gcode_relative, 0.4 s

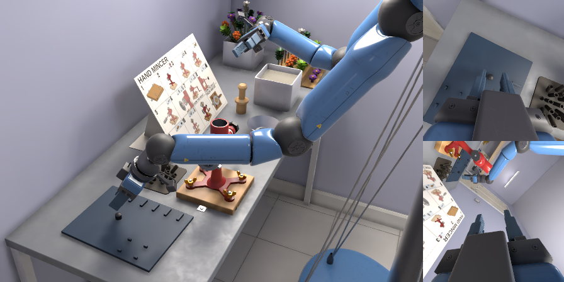R 554 -85 307, -1 100 -1, -77 0 64, 47. L 665 496 72, 55 13 -82, 23 -97 0, 34. Base. Camera 45 1263 901, 35 -76 -55, -91 -42 1

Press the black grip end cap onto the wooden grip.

T2 G91 G1 X-0.4 Y1.8 Z-0.9 A-0.3 B-0.1 C0.3 S34.1
